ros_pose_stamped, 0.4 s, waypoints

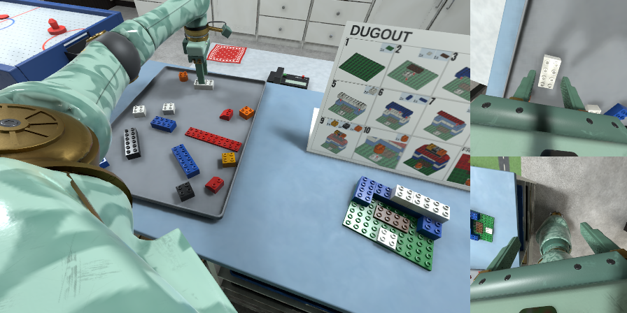R 339 -323 296, 0 0 -100, -63 -78 0, 110. L 539 632 50, 1 0 -100, -70 -71 -1, 46. Base. Head 50 51. Camera 191 58 444, 41 48 -78, 76 -65 0
right_pose: {position: {x: 0.3393, y: -0.3226, z: 0.2959}, orientation: {x: -0.943, y: 0.334, z: 0.000, w: 0.000}}
right_gripper: {position: 0.1100}
left_pose: {position: {x: 0.5389, y: 0.6324, z: 0.0497}, orientation: {x: -0.925, y: 0.380, z: -0.003, w: 0.002}}
left_gripper: {position: 0.0464}
base: {forward: 0.0000, left: 0.0000, turn_left: 0.000}
head: {pan: 0.866, tilt: 0.893}

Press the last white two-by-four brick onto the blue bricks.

right_pose: {position: {x: 0.3394, y: -0.3227, z: 0.2958}, orientation: {x: -0.942, y: 0.334, z: 0.000, w: 0.000}}
left_pose: {position: {x: 0.5391, y: 0.6323, z: 0.0260}, orientation: {x: -0.925, y: 0.380, z: -0.004, w: 0.002}}
base: {forward: 0.0000, left: -0.0001, turn_left: 0.000}
